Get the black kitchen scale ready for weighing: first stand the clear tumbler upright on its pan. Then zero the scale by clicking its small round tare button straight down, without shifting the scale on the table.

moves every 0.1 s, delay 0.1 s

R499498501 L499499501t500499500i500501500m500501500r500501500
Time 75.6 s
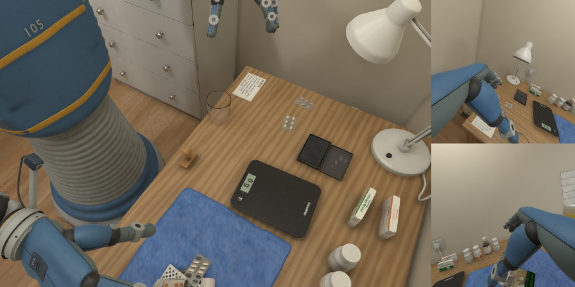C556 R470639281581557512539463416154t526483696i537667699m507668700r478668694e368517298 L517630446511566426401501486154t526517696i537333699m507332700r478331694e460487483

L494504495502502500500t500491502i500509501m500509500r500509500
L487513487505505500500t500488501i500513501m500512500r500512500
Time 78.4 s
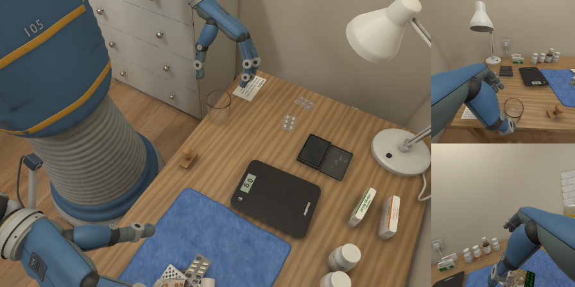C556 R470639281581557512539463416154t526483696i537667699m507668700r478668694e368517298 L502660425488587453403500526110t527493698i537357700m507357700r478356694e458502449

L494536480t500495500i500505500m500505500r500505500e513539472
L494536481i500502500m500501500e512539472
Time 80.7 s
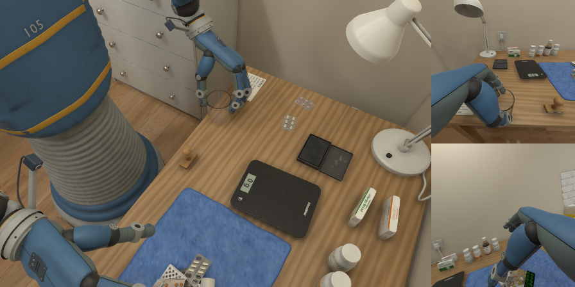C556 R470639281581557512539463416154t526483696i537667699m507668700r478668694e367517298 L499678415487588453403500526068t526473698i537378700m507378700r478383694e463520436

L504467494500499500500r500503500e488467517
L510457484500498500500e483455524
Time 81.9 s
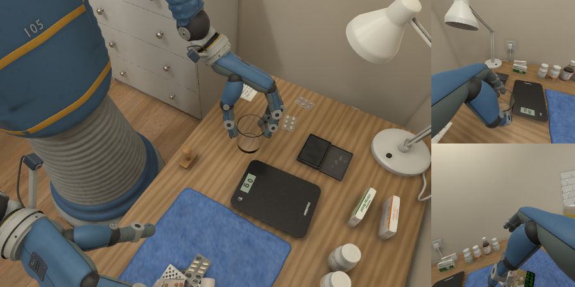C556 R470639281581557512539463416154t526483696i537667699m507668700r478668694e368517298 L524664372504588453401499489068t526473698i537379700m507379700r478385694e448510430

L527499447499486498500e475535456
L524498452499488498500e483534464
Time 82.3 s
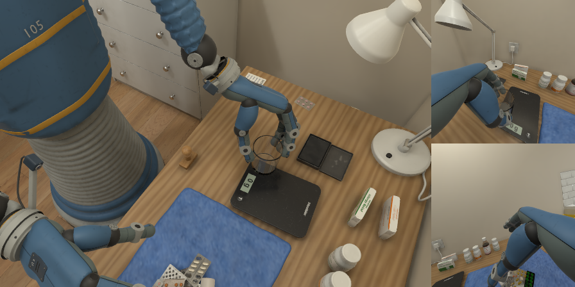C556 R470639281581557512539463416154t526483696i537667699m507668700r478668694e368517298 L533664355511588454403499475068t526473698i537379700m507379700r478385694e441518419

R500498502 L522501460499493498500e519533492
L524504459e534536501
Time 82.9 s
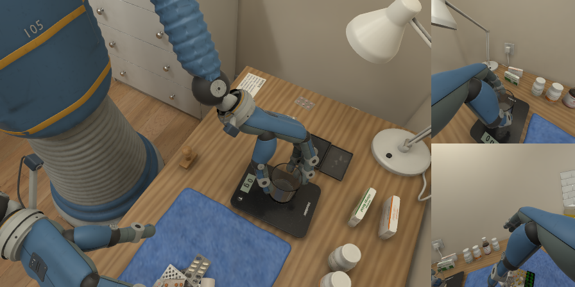C556 R470639281581557512539463416154t526483696i537667699m507668700r478668694e368517298 L542669338515588455405500468068t527473698i537379700m507379700r478386694e454532420

hold
hold
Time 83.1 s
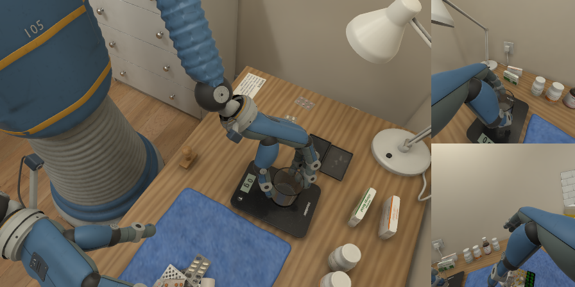C556 R470639281581557512539463416154t526483696i537667699m507668700r478668694e368517298 L543670337515588455405500468068t527473698i537379700m507379700r478386694e455533420

hold
hold
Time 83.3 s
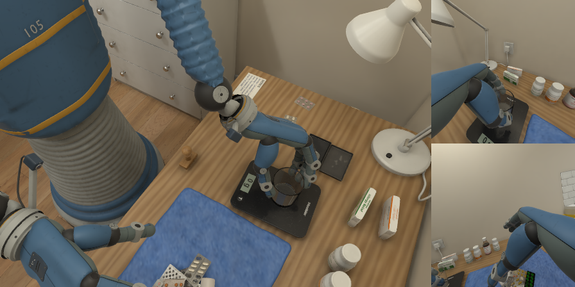C556 R470639281581557512539463416154t526483696i537667699m507668700r478668694e368517298 L543670338515588454405500468068t527473698i537379700m507379700r478386694e455533420

L500499502
hold
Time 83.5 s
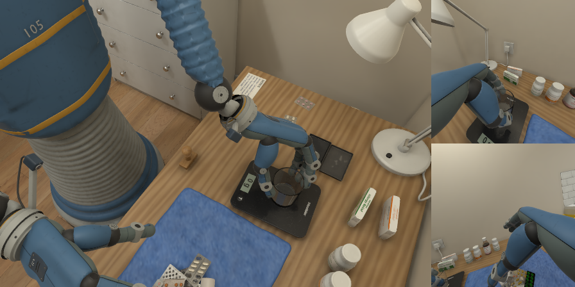C556 R470639281581557512539463416154t526483696i537667699m507668700r478668694e368517298 L543671338515588454405500468068t527473698i537379700m507379700r478386694e455533420

L499501502
L499505502e512515502
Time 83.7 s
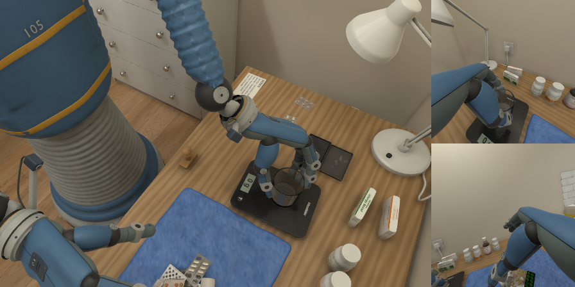C556 R470639281581557512539463416154t526483696i537667699m507668700r478668694e368517298 L543671337515588454405500468068t527473698i537379700m507379700r478386694e455533420

L499508502e515517505
L499508502e517518506
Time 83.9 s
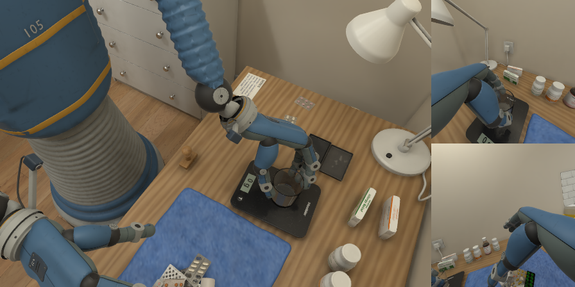C556 R470639281581557512539463416154t526483696i537667699m507668700r478668694e368517298 L543672337515588455405500469068t527473698i537379700m507379700r478386694e457535421

L500505502e514515505
L499501502499500500500e510512503
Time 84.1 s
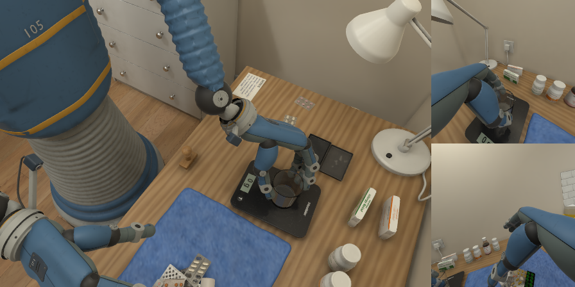C556 R470639281581557512539463416154t526483696i537667699m507668700r478668694e368517298 L543674338516588455405501468068t527473698i537379700m507379700r478386694e458535421

L499499502
hold
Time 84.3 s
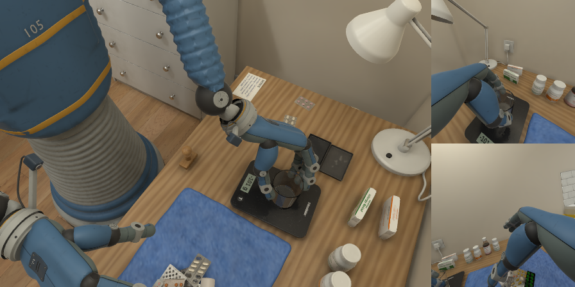C556 R470639281581557512539463416154t526483696i537667699m507668700r478668694e368517298 L543674338516588454405500468068t527473698i537379700m507379700r478386694e459536422

hold
Lt501487499i499509499m501505499
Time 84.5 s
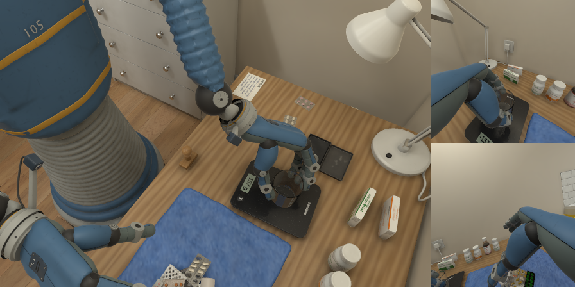C556 R470639281581557512539463416154t526483696i537667699m507668700r478668694e367517298 L543674338516587454405500468068t527473698i537379700m507379700r478386694e459536422

L499500502t501494500i500504500m500502500
Lt500501500i500499500m500499500
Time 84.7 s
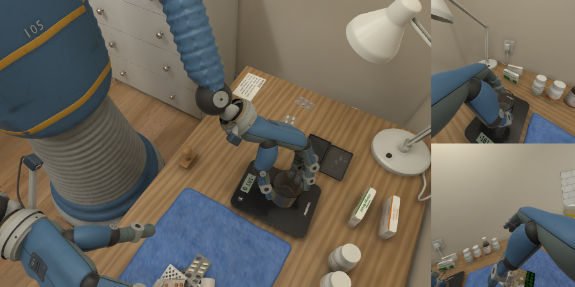C556 R470639281581557512539463416154t526483696i537667699m507668700r478668694e367517298 L543674338516587454405500468069t527473698i537379700m507379700r478386694e459536422

Lt500502500i500498500m500498500r500498500
Lt499503500i500497500m500497500r500496500
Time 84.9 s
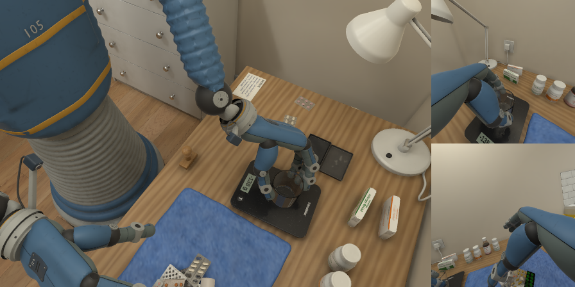C556 R470639281581557512539463416154t526483696i537667699m507668700r478668694e367517298 L543674338516587454405500468072t528475698i537377700m507377700r478385694e460536422

Lt500504500i500496500m500496500r500495500
Lt499509500i500490500m500490500r500483500
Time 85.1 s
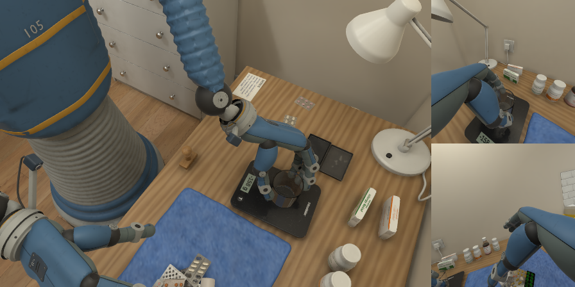C556 R470639281581557512539463416154t526483696i537667699m507668700r478668694e367517298 L543674338515587454405500468074t527476698i537376700m507376700r478383694e460536422

Lt499510500i500489500m500489500r500482500
hold
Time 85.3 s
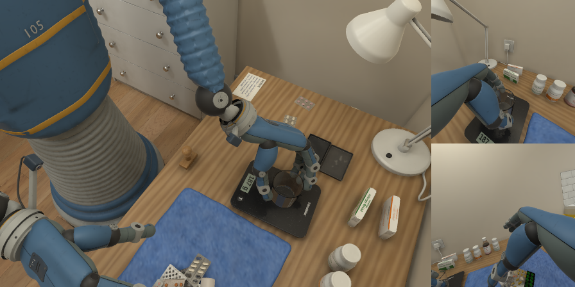C556 R470639281581557512539463416154t526483696i537667699m507668700r478668694e367517298 L543674338516587454405500468090t526483698i537368700m507368700r478369694e460536422

Lt500503500
hold
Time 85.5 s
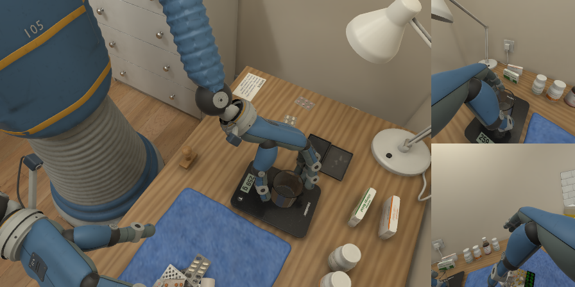C556 R470639281581557512539463416154t526483696i537667699m507668700r478668694e367517298 L543674338516587454405500468096t526486698i537365700m507365700r478364694e460536422

hold
L499497502
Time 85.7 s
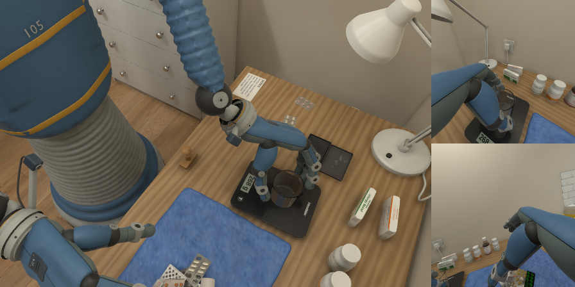C556 R470639281581557512539463416154t526483696i537667699m507668700r478668694e367517298 L543674338516587454405500468096t526486698i537365700m507364700r478364694e460536422

L498492505e509503506
L496484509e514495515
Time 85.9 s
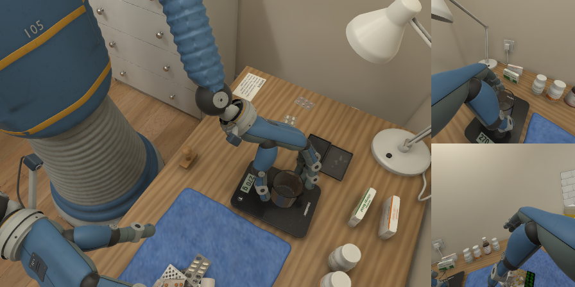C556 R470639281581557512539463416154t526483696i537667699m507668700r478668694e367517298 L543674338516587454405500468096t526486698i537365700m507364700r478364694e460536422

L493473515e520485527
L489465520e519477532
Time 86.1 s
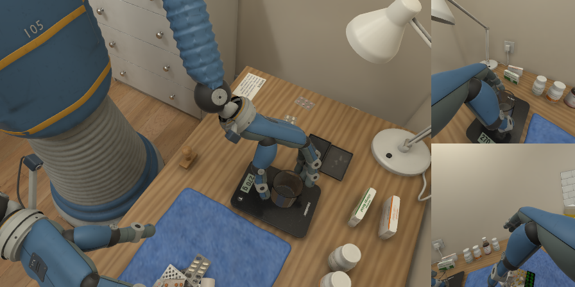C556 R470639281581557512539463416154t526483696i537667699m507668700r478668694e368517298 L542670339516587454405501468096t526486698i537365700m507364700r478364694e462533426

L477462519500497501500e506471524
L462466515500493501500e491472509
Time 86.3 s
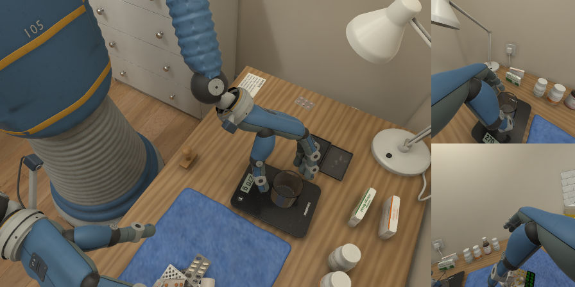C556 R470639281581557512539463416154t526483696i537667699m507668700r478668694e367517298 L540664343517587454406501467096t526486698i537364700m507364700r478364694e463527431

L447478507501488502500e484484495
L439490500501484502500e488500488
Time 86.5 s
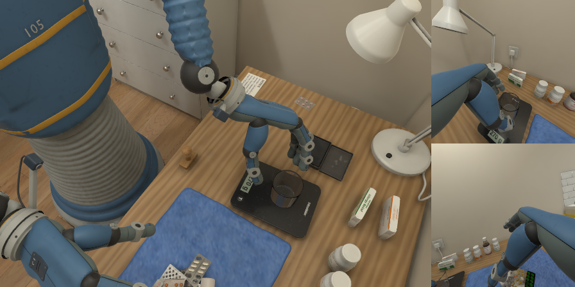C556 R470639281581557512539463416154t526483696i537667699m507668700r478668694e367517298 L533660345519587455408501462096t526486698i537364700m507364700r478364694e460521431

L439503496502482502500e497517486
L443513496502483502500e502528483
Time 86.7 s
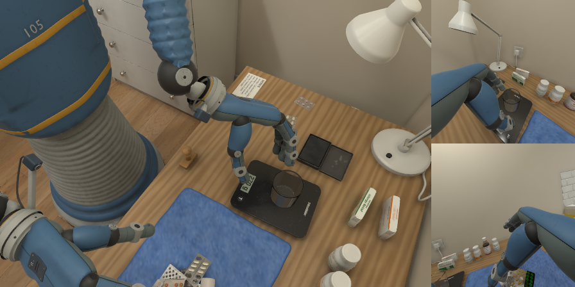C556 R470639280581557512539463416154t526483696i537667699m507668700r478668694e367517298 L523659344524588458412501453096t526486698i537364700m507364700r478364694e458522429

L452518497501486502500e506533484
L460520498500490502500e510534488
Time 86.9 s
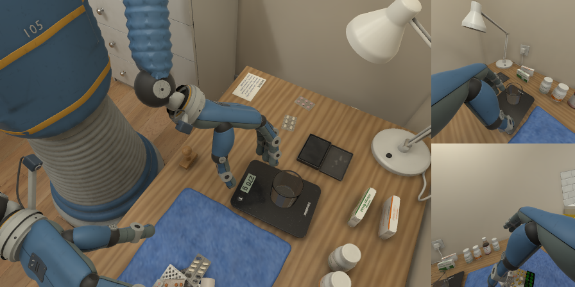C556 R470639281581557512539463416154t526483696i537667699m507668700r478668694e368517298 L517661344527588461416501446096t526486698i537364700m507364700r478364694e458524428

L472516499500494502500e510528493
Le509520496
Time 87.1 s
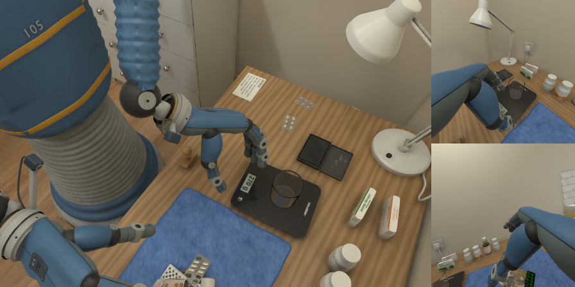C556 R470639281581557512539463416154t526483696i537667699m507668700r478668694e368517298 L510665343529588463420501441096t526486698i537364700m507364700r478364694e459530425

hold
hold
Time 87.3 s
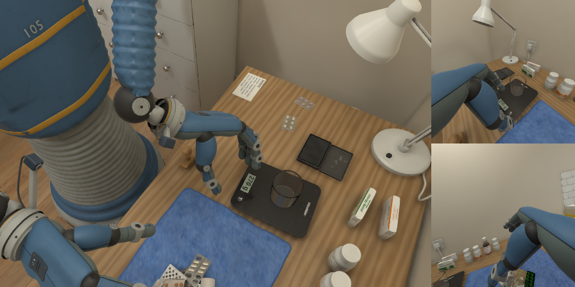C556 R470639281581557512539463416154t526483696i537667699m507668700r478668694e368517298 L509666343529588463420501440096t526486698i537364700m507364700r478364694e460531424

hold
hold
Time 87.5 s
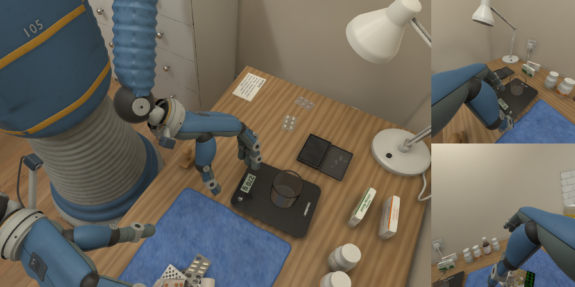C556 R470639281581557512539463416154t526483696i537667699m507668700r478668694e368517298 L508666343528589463420500440096t526486698i537364700m507364700r478364694e460531425

Lt503498500i500497499
Lt539477500i501482498m500487502r500496500
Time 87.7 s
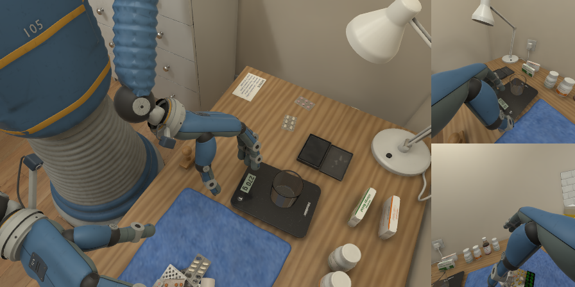C556 R470639281581557512539463416154t526483696i537667699m507668700r478668694e368517298 L508666343528589463420500440096t527486698i537364700m507364700r478364694e460531425

Lt578440484i504446486m500462503r498477500
Lt582405456i508423466m500426488r495441489
